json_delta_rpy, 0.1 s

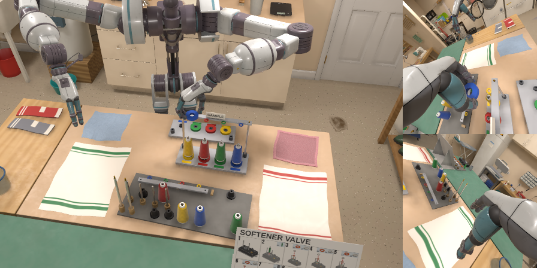R 522 -447 336, 0 1 -100, 96 26 0, 119, tips 21 -14 152, 30 130 154, 6 130 155. L 554 48 312, 1 0 -100, -21 98 0, 50, tips 21 -22 153, 34 -90 154, 9 -95 154. Base. Camera 1786 -71 1372, -71 9 -69, 12 99 1

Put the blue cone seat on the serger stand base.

{"left": {"position": {"x": -23.6, "y": -3.6, "z": 0.3}, "rotation": {"roll": -0.1, "pitch": 0.2, "yaw": -2.6}, "grip": 0.30}}
